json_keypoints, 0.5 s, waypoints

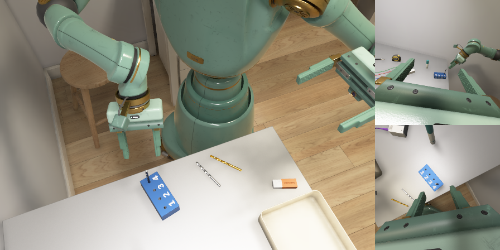R 515 96 146, 31 25 -92, 63 -77 0, 60. L 314 383 323, 86 -50 -12, -51 -86 -1, 110. Camera 741 389 803, -44 -32 -84, -56 83 -2
{"right": {"points": [478.4, 66.5, 256.2, 489.9, 127.3, 146.0, 540.4, 65.5, 146.1]}, "left": {"points": [211.2, 442.9, 338.3, 281.0, 326.6, 322.6, 346.9, 438.7, 324.2]}}

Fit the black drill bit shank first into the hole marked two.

{"right": {"points": [483.3, 72.4, 241.9, 494.8, 132.3, 131.1, 545.1, 70.3, 131.6]}, "left": {"points": [211.3, 442.2, 338.6, 281.0, 325.9, 322.9, 347.0, 437.9, 324.6]}}
